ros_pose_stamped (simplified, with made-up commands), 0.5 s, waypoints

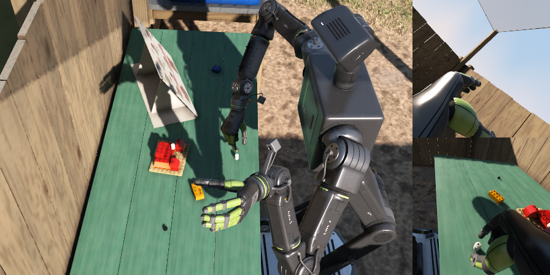R 272 -187 63, -28 25 -93, 67 74 0, 17, tips 15 24 124, 15 70 126, 6 43 74, -10 40 66, -22 39 59. L 433 444 622, 98 9 16, 14 -92 -35, 96, tips 15 12 123, 21 -106 124, 4 -106 125, -13 -107 122, -28 -104 102. Base. Camera 457 1074 1512, -3 -67 -74, -100 3 2
right_pose: {position: {x: 0.2719, y: -0.1872, z: 0.0628}, orientation: {x: -0.350, y: -0.917, z: -0.069, w: 0.178}}
right_gripper: {position: 0.0172}
right_thumb: {thumb_x: 0.0149, thumb_y: 0.0243, thumb_z: 0.1243}
right_index: {index_x: 0.0152, index_y: 0.0699, index_z: 0.1257}
right_middle: {middle_x: 0.0059, middle_y: 0.0431, middle_z: 0.0737}
right_ring: {ring_x: -0.0098, ring_y: 0.0401, ring_z: 0.0660}
right_little: {little_x: -0.0216, little_y: 0.0395, little_z: 0.0589}
left_pose: {position: {x: 0.4334, y: 0.4441, z: 0.6222}, orientation: {x: -0.641, y: 0.090, z: -0.743, w: 0.172}}
left_gripper: {position: 0.0960}
left_thumb: {thumb_x: 0.0150, thumb_y: 0.0120, thumb_z: 0.1231}
left_index: {index_x: 0.0211, index_y: -0.1056, index_z: 0.1242}
left_middle: {middle_x: 0.0040, middle_y: -0.1062, middle_z: 0.1253}
left_ring: {ring_x: -0.0126, ring_y: -0.1069, ring_z: 0.1215}
left_little: {little_x: -0.0282, little_y: -0.1044, little_z: 0.1022}
base: {forward: 0.0000, left: 0.0000, turn_left: 0.000}

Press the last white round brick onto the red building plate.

right_pose: {position: {x: 0.2719, y: -0.1852, z: 0.0588}, orientation: {x: -0.348, y: -0.918, z: -0.069, w: 0.177}}
right_thumb: {thumb_x: 0.0153, thumb_y: 0.0251, thumb_z: 0.1243}
right_index: {index_x: 0.0151, index_y: 0.0696, index_z: 0.1256}
right_middle: {middle_x: 0.0058, middle_y: 0.0436, middle_z: 0.0734}
right_ring: {ring_x: -0.0099, ring_y: 0.0401, ring_z: 0.0662}
right_little: {little_x: -0.0212, little_y: 0.0396, little_z: 0.0588}
left_pose: {position: {x: 0.4330, y: 0.4443, z: 0.6228}, orientation: {x: -0.640, y: 0.090, z: -0.743, w: 0.172}}
base: {forward: -0.0002, left: -0.0003, turn_left: 0.000}
